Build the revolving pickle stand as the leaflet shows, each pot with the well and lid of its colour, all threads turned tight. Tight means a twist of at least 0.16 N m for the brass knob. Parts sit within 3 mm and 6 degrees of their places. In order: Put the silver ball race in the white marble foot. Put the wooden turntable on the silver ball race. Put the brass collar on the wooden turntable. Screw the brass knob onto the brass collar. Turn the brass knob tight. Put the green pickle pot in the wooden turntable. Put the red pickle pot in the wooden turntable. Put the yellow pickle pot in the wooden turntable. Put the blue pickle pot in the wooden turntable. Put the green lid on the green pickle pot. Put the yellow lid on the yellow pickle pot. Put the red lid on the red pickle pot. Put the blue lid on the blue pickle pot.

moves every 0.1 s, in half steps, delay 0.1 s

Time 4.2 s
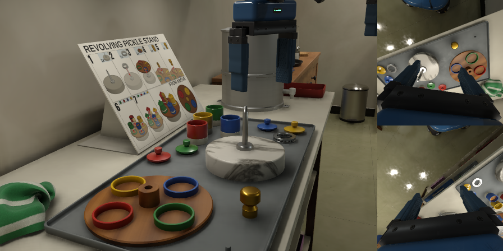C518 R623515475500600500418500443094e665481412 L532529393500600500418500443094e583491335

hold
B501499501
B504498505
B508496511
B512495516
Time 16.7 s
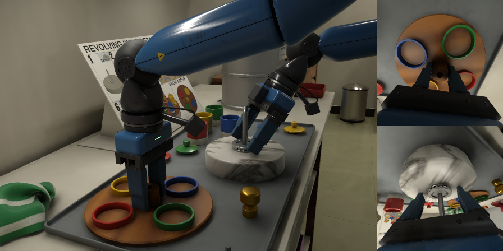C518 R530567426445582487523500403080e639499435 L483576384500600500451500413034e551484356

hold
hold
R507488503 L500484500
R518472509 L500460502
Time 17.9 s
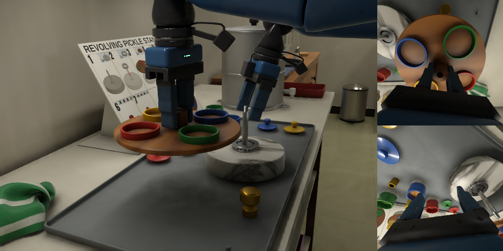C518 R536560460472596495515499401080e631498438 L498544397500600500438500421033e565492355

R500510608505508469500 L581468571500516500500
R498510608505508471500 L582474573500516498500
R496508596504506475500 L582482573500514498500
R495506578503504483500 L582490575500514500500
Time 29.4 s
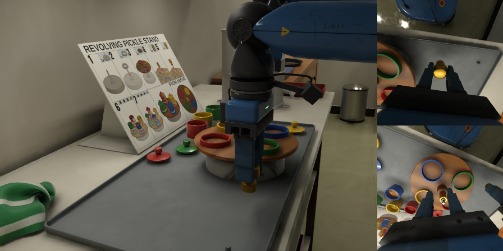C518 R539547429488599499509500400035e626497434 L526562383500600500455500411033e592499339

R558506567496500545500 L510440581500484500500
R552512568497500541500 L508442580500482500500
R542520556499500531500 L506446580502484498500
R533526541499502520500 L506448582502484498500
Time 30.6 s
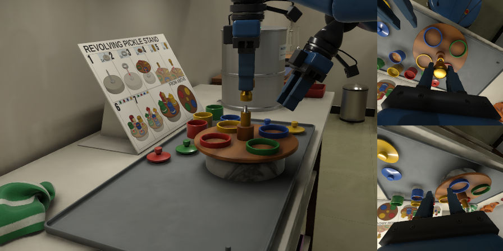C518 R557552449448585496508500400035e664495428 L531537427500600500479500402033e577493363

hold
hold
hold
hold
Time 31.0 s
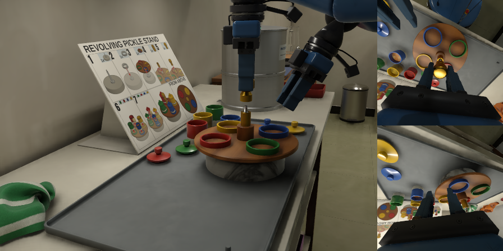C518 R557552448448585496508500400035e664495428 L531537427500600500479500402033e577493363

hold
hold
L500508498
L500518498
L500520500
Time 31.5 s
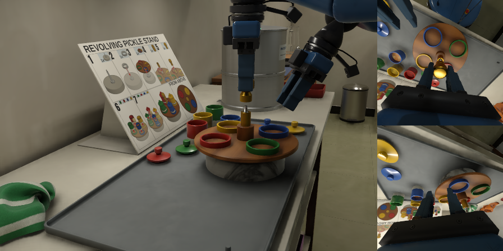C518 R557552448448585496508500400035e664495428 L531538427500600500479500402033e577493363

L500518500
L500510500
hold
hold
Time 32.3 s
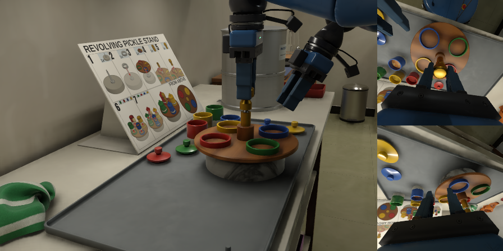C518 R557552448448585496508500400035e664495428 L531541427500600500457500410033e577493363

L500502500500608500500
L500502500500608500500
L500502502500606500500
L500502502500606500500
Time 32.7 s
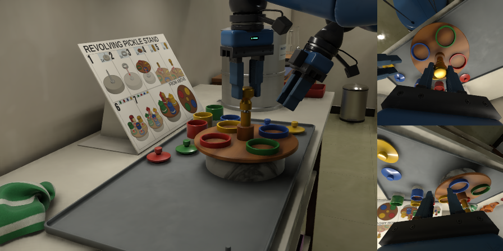C518 R557552448448585496508500400035e664495428 L531541427500600500409500459033e577493363

L500502502502608500500
L500502500502608500500
L500502500500608500500
L502502500500608500500
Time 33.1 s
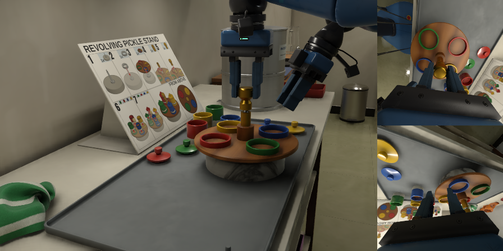C518 R557552448448585496508500400035e664496428 L531542427500600500407500537033e577493362

L502502500500608500500
L502502500500608500500
L502502500500608500500
L502502500500606500500
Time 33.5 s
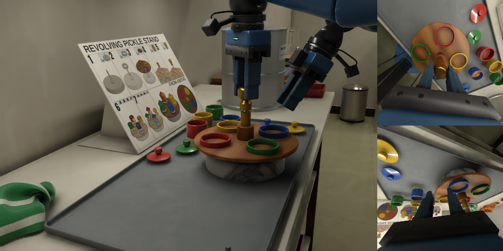C518 R557552448448585496508500400035e664495428 L531542427500600500463500593033e577493362

L502502500500606500500
L502502500500608500500
L500502500500602500500
L500500500500562500500
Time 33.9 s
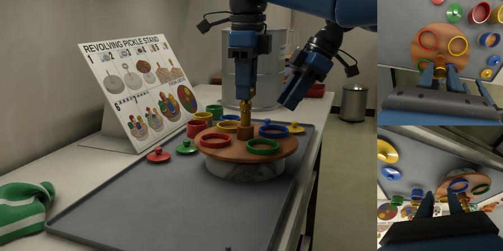C518 R557552448448585496508500400035e664495428 L531542427500600500542500591033e577493363

L502500500500522500500
hold
hold
L502502500500500498510
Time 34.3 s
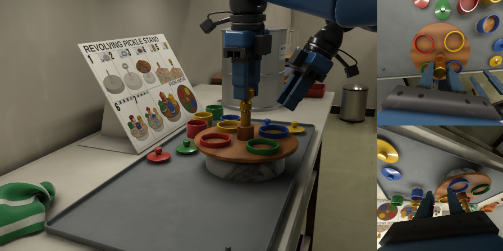C518 R557552448448585496508500400035e664496428 L531542427500600500565500576033e577493362

hold
hold
hold
L500500500
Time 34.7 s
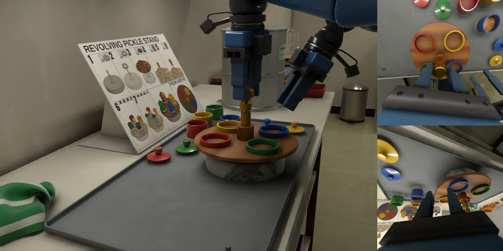C518 R557552448448585496508500400035e664495428 L531542426500600500565500576043e577493363

hold
L500498500500492500500
L500500500500450500500
L500500500500406500500
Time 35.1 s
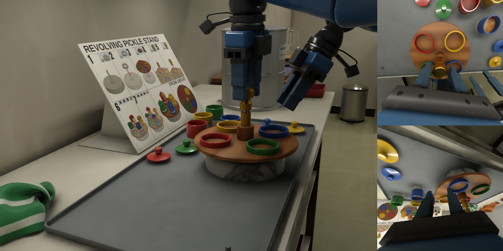C518 R557552448448585496508500400035e664496428 L531542427501600500559500581043e577493363

L500500498500386500500
L500498500498382500500
L500498500498382500500
L500500500500384500500
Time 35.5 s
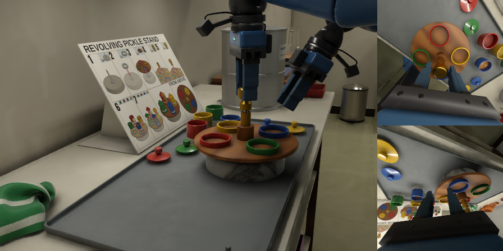C518 R557552448448585496508500400035e664496428 L531542426501600500489500599043e577493363

L500500500500382500500
L500498500498382500500
L500498500498382500500
L500500500500384500500
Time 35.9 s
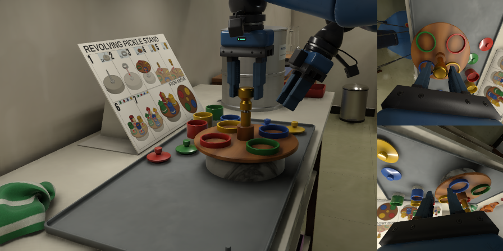C518 R557552448448585496508500400035e664496428 L531542426500600500410501544043e577493363

L500500500500384500500
L500500500500382500500
L500500500500382500500
L500498500498382500500
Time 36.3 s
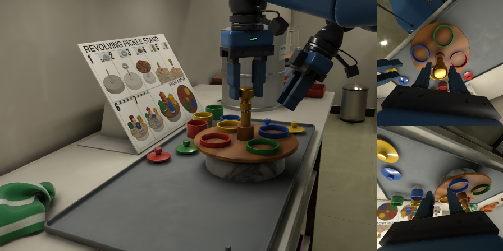C518 R557552448448585496508500400035e664496428 L531542427500600500409500458043e577493362

L500498500498382500500
L500500500500382500500
L500500500500382500500
L500500500500384500500
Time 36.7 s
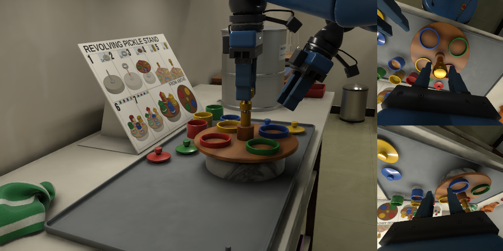C518 R557552448448585496508500400035e664496428 L531542427500600500477500403043e577493363

L500500500500384500500
L502500500500382500500
L500498500500382500500
L500498500500382500500
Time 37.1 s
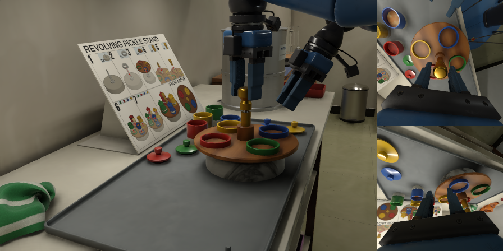C518 R557552448448585496508500400035e664496428 L531542427500600500552500414043e577493363

L500498500500382500500
L500500500500382500500
L500500500498382500500
L500500500498390500500
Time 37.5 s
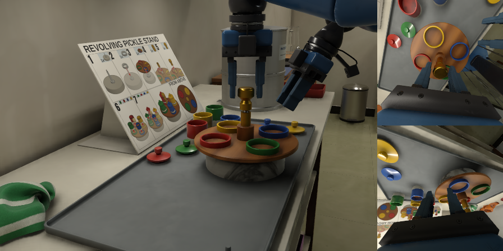C518 R557552448448585496508500400035e664496428 L531542427500600500600500498043e577493363

L500500500500432500500
hold
L500498500500496500500
hold
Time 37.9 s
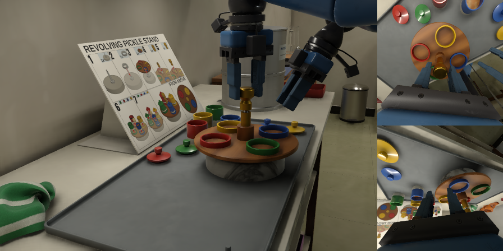C518 R557552448448585496508500400035e664496428 L531542427501600500592499538043e577493363

hold
L502500500500502500480
hold
hold
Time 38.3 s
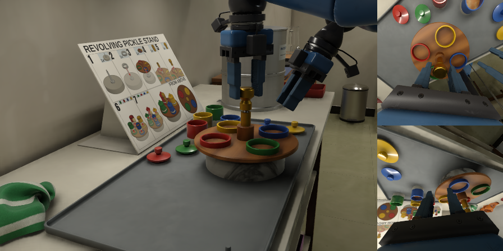C518 R557552448448585496508500400035e664496428 L531541427501600500592500538043e577493363

hold
L500500500
hold
L500500500500508500500
L500500500500548500500
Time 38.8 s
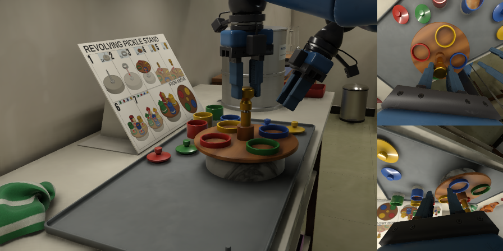C518 R557552448448585496508500400035e664495428 L531542427500600500592500538033e577493363

L500500500500594500500
L500500500502614500500
L500500500502618500500
L500500500500618500500
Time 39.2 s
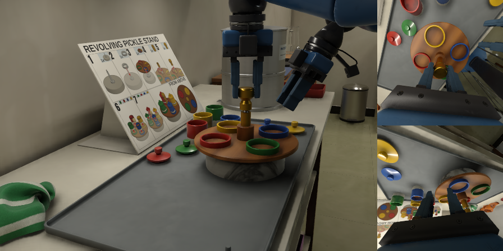C518 R557552448448585496508500400035e664496428 L531542427500600500598500481033e577493363

L500500500500618500500
L500500500502618500500
L500500500502618500500
L500500500500618500500
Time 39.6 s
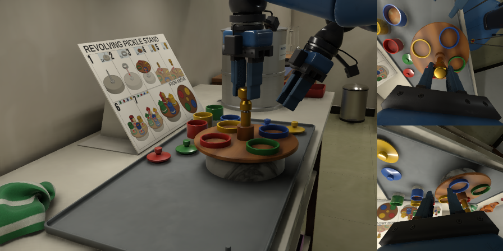C518 R557552448448585496508500400035e664496428 L531542427500600500556500417033e577493363

L500500500502618500500
L500500500502618500500
L500500500502618500500
L500500500502618500500
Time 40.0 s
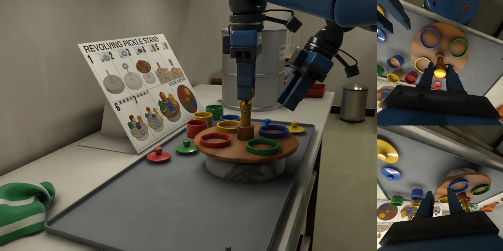C518 R557552448448585496508500400035e664496428 L531542426500600499460500409033e577493363

L500500500502618500500
L500500500502618498500
L500500500502618498500
L500500500502618498500
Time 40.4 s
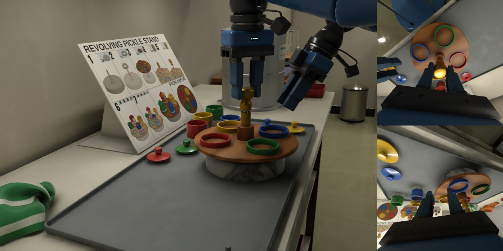C518 R557552448448585496508500400035e664496428 L531542426500600500403500474033e577493363

L500500500500618498500
L500500500500618498500
L500500500500618498500
L500500500500618500500
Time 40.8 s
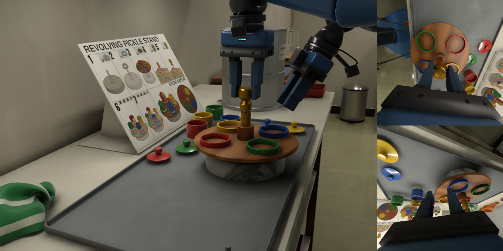C518 R557552448448585496508500400035e664496428 L531542426500600500420500559033e577493362

L500500500500618500500
L500500500500618500500
L500500500500618500500
L500500500500618500500
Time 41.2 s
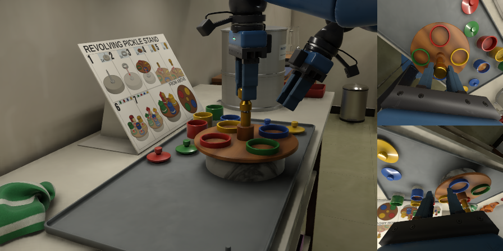C518 R557552448448585496508500400035e664496428 L531542427500600500496500600033e577493362

L500500500500610500500
L500500500500568500500
L500500500500524500500
hold
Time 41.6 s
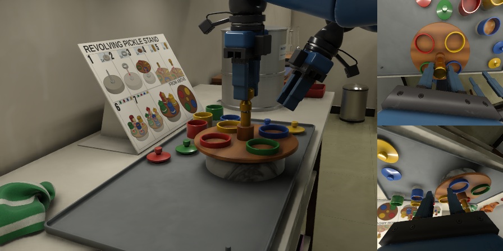C518 R557552448448585496508500400035e664496428 L531542427500600500562500578033e577493363

hold
L500500500500500500510
hold
hold
hold
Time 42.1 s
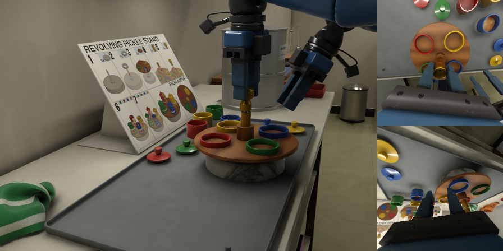C518 R557552448448585496508500400035e664495428 L531542427500600500566500575035e577493363

hold
hold
L502500500500490500500
L502500500500450500500
L500498500500406500500
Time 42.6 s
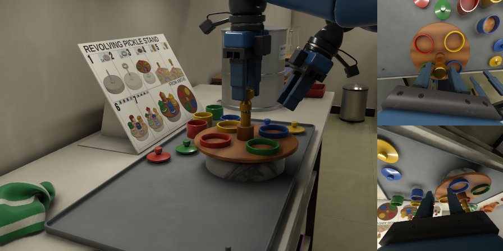C518 R557552448448585496508500400035e664496428 L531542427500600500563500577043e577493363

L500498500500386500500
L500500500500382500500
L500500500500382500500
L500500500498382500500
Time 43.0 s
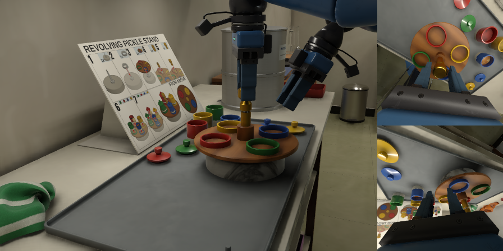C518 R557552448448585496508500400035e664496428 L531542427500600500501500600043e577493362

L500500500498384500500
L500498500500382500500
L500498500500382500500
L500500498500382500500
